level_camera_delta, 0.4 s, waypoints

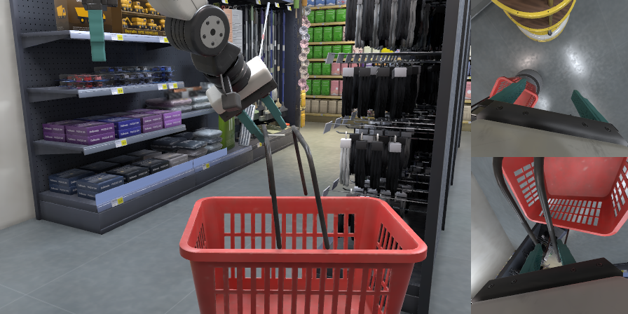R 64 128 808, 46 67 58, -83 55 3, 36. L -288 -13 922, 0 100 0, -28 0 96, 110. Camera 943, 0 22 98, 100 1 0

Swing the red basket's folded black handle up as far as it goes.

R549499498500500499499
